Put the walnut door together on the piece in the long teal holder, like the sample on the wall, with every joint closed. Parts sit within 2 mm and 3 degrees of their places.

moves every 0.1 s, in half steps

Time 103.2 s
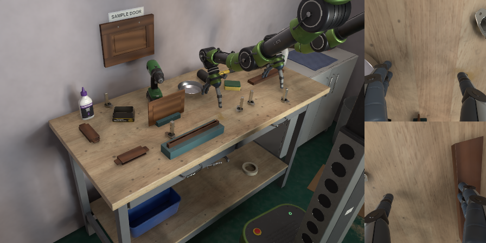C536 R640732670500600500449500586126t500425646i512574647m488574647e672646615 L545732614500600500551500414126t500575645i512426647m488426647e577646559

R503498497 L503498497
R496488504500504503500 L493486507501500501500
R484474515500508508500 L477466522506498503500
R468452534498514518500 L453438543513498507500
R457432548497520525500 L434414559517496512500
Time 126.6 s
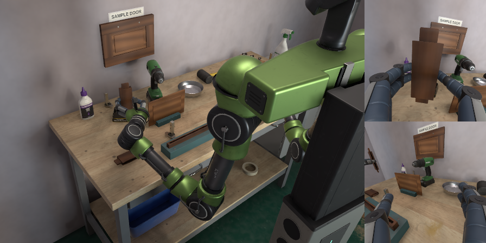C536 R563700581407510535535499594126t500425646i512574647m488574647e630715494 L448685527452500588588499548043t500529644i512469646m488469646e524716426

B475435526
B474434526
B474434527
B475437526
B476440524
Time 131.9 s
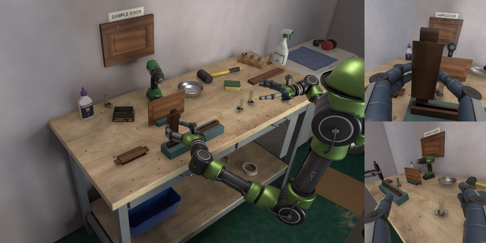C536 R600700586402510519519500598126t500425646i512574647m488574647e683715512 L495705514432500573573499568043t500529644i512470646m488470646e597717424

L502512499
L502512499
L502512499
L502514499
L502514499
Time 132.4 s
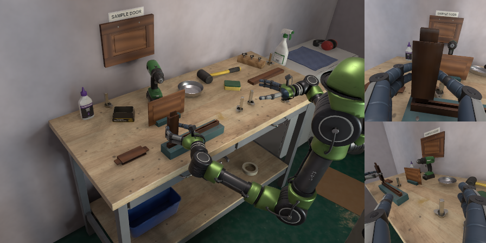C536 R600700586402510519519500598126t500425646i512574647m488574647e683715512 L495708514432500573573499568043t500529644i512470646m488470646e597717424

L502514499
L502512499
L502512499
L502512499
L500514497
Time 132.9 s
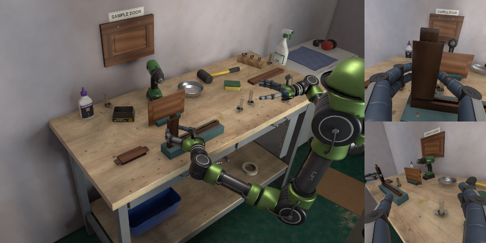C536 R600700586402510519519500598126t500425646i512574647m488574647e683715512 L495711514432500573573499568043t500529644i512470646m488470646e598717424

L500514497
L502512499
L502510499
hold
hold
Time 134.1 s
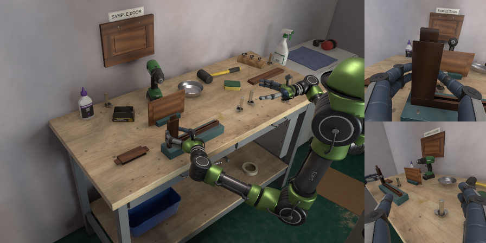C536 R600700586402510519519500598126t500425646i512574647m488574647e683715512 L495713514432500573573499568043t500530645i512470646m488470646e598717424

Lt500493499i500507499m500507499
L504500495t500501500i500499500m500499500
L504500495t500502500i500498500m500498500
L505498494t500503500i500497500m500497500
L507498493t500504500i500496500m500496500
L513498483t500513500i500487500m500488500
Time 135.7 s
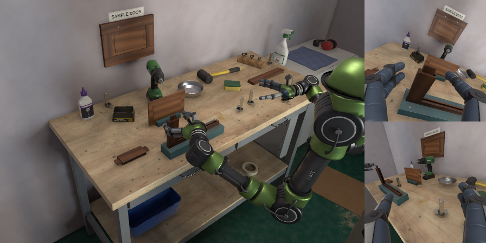C536 R600700586402510519519500598126t500425646i512574647m488574647e683714512 L494691508441525577570469564082t500550645i512451646m488451647e589716427

L364500524462468399500
L365536514454452400500
L374554510453440401500
L388562502454430405500
L403566499455422411500
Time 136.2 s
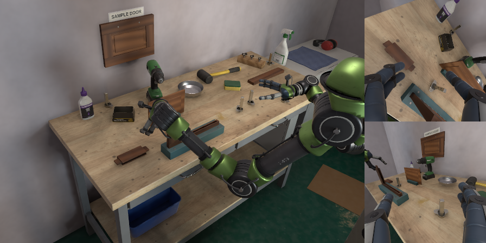C536 R600700586402510519519500598126t500425646i512574647m488574647e683715512 L466699511462582543515459590082t500550645i512451646m488451647e555701442

L416564489459414419500
L427562484460410428500
L443564482465418444500
L460566482472432461500
L478562486480456480500
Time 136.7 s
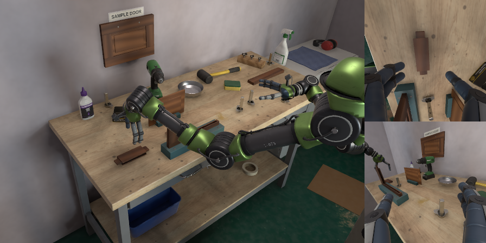C536 R600700586402510519519500598126t500425646i512574647m488574647e683715512 L451713508496600505447494585082t500550645i512451646m488451647e538682453

L492554489489476491500
L500536493
L503518498497496500500
L503506498
hold
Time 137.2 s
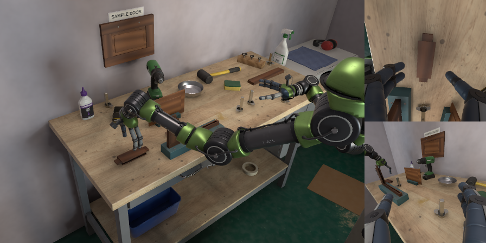C536 R600700585402510519519500598126t500425646i512574647m488574647e683715512 L450720507501600500438501578082t500550645i512451646m488451647e537680455

hold
hold
L504522499501500502500t500496500i500504500m500503500
L504548499t500494500i500505500m500505500
L504570499i500505500
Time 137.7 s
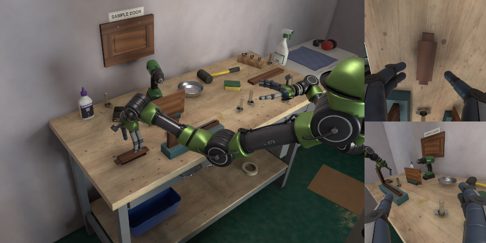C536 R600700586402510519519500598126t500425646i512574647m488574647e683715512 L450723507500600500438500578076t500547645i512454646m488453647e538681454

L502574499t500495500i500505500m500505500
L502568499t500495500i500505500m500505500
L503556498t500497500i500502500m500502500
L503538498t500488499i500509500m500509500
L503524498t500496500i500503500m500503500
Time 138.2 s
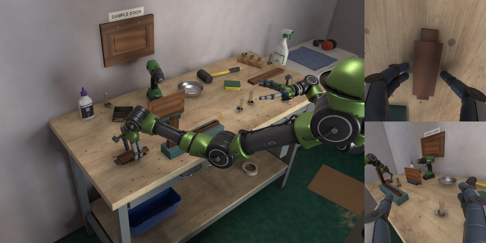C536 R600700586402510519519500598126t500425646i512574647m488574647e683715512 L450738507500600500438500578058t500537645i512462647m488462647e539683454

L502512499t500501500i500501500m500501500
Li500497500
Li500498500
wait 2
Lt500496500i500504500m500504500
Lt500495500i500505500m500505500
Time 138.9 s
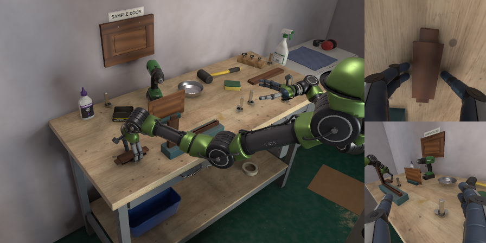C536 R600700586402510519519500598126t500425646i512574647m488574647e683715512 L450739507500600500438500578061t500539645i512461647m488462647e539683454

L503498498502498499500t500495500i500505500m500505500
Lt500495500i500505500m500505500
Lt500495500i500505500m500505500
Lt500495500i500505500m500505500
Lt500499500i500505500m500505500
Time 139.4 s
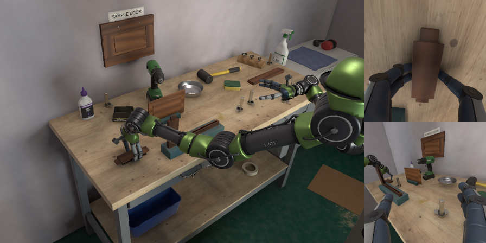C536 R600700586402510519519500598126t500425646i512574647m488574647e683715512 L450739506501600500437500578047t500533645i512469647m488469647e539683454

Lt500494499i500505499m500505499
Lt500480494i500514496m500515496
Lt500468488i500523493m500524493
Lt500465485i500526491m500527491
Li500528491m500528491
hold
L503494500t500467487
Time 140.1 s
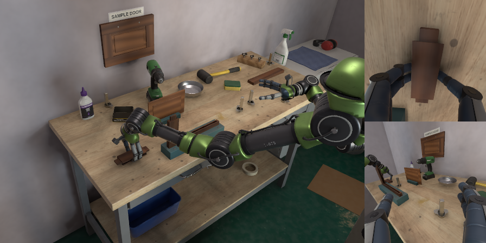C536 R600700586402510519519500598126t500425646i512574647m488574647e683715512 L450739506500600500437500578043t500529644i512470646m488470646e539683454

L504482499
L504466499
L503438498
L503416500501502502500
L505408511502506506500
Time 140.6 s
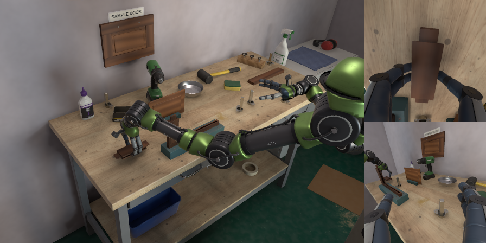C536 R600700586402510519519500598126t500425646i512574647m488574647e683715512 L450731507500600501437500578043t500529644i512470646m488470646e539683454

L512412526504516512500
L527414557509532526500
L543412587515548541500
L563414607519560553500
L577420612519564560500
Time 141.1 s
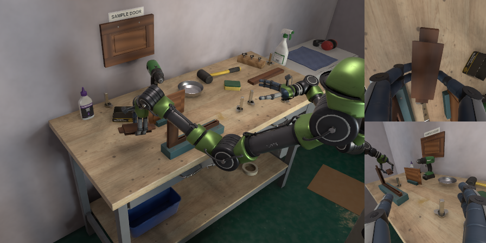C536 R600700586402510519519500598126t500425646i512574647m488574647e683715512 L457711522476596513466479592043t500529644i512470646m488470646e545688456

L593430608518564566500
L606440601517562571500
L618450592517558574500
L629460579516554577500
L640470567517550574500
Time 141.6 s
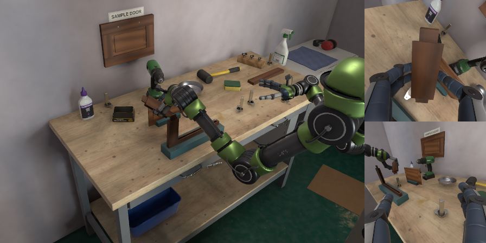C536 R600700586402510519519500598126t500425646i512574647m488574647e683715512 L480699544442570541523466591043t500529644i512470646m488470646e564702454

L648478551517546571500
L653486537519540568500
L656492525520534565500
L658500514518530559500
L658504504515528558500
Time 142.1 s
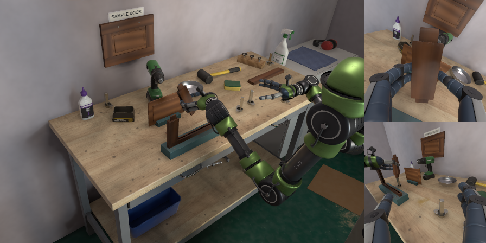C536 R600700586402510519519500598126t500425646i512574647m488574647e683715512 L512696551431532565561476576043t500529644i512470646m488470646e588714441

L659508498513526555500
L655512496510524555500
L636518497508520549500
L609528500505518541500
L570534504503512528500
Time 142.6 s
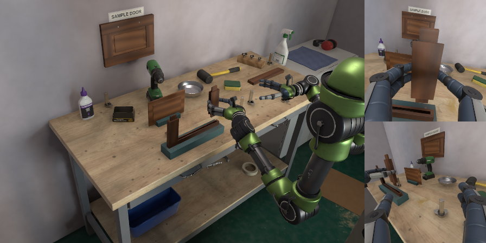C536 R601700586402510519519500598126t500425646i512574647m488574647e683715512 L542699552436504577577497564043t500529644i512470646m488470646e602717424

L536534509502508516500
L512522506
hold
hold
hold
hold
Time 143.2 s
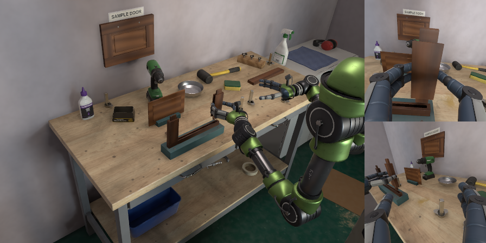C536 R601700586402510519519500598126t500425646i512574647m488574647e683715512 L544703553438500578578500562043t500529644i512470646m488470646e603717422

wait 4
L500498497
hold
hold
L499502498
L499506498501502502500
L497510500
L497512500
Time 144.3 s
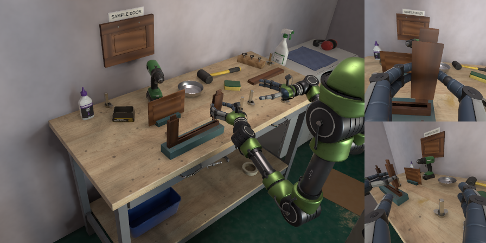C536 R600700586402510519519500598126t500425646i512574647m488574647e683715512 L544704553438500579579500562043t500529644i512470646m488470646e603717422

L497512500502502499500
L499512498
L499514498
L500514497t500468488m500529490
L500514497
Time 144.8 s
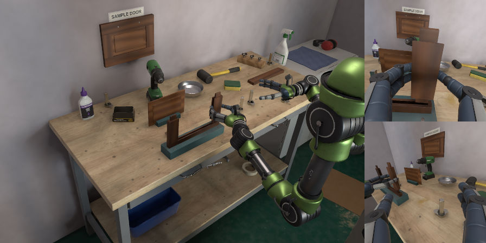C536 R600700586402510519519500598126t500425646i512574647m488574647e683715512 L543707553439500579579499561043t500530644i512470646m488470646e603717422

L500512497
L502512499
L502514499
L502518499
L500494497
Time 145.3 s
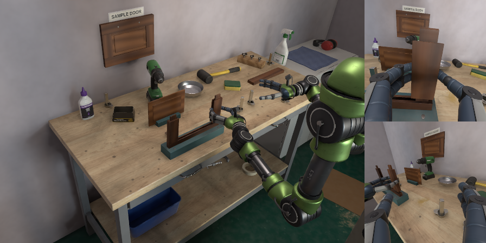C536 R601700586402510519519500598126t500425646i512574647m488574647e683715512 L544710553439500579579499561043t500530644i512470646m488470646e603717422

hold
L500484497
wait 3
L502498499
L502500499500502500500
hold
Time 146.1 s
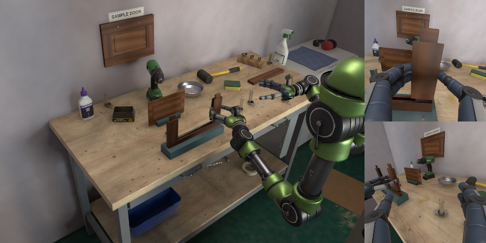C536 R600700586402510519519500598126t500425646i512574647m488574647e683715512 L543708553439500579579499561043t500530644i512470646m488470646e603717422

hold
hold
L500480497
L500464497
L500462497
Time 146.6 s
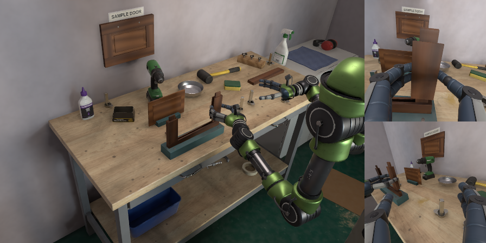C536 R600700586402510519519500598126t500425646i512574647m488574647e683715512 L543705553439500579579499561043t500530644i512470646m488470646e603717422

hold
hold
hold
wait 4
L502500499500498500500
L501506502500496500500
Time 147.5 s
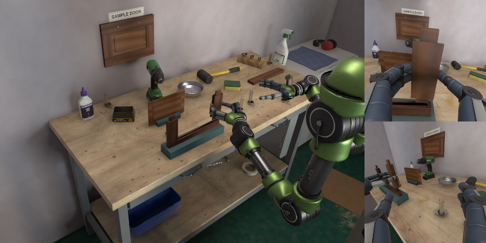C536 R601700586402510519519500598126t500425646i512574647m488574647e683715512 L543704553439500579579499561043t500530644i512470646m488470646e603717423

L501510502500494500500
L501512502500492500500
L501512502
L502514499
L502512499
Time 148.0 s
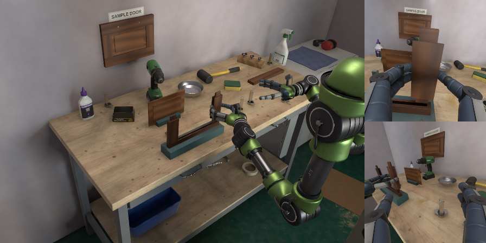C536 R600700586402510519519500598126t500425646i512574647m488574647e683715512 L543706554436500577577499564043t500530644i512470646m488470646e603717423

L500512497
L500512497
L500514497
L500498497500500500500
hold
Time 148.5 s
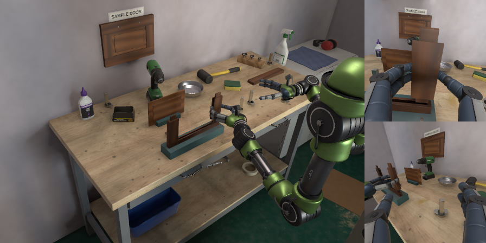C536 R601700585402510519519500598126t500425646i512574647m488574647e683714512 L544708554436499577577499564043t500530644i512470646m488470646e603717422

hold
hold
hold
hold
L500500497
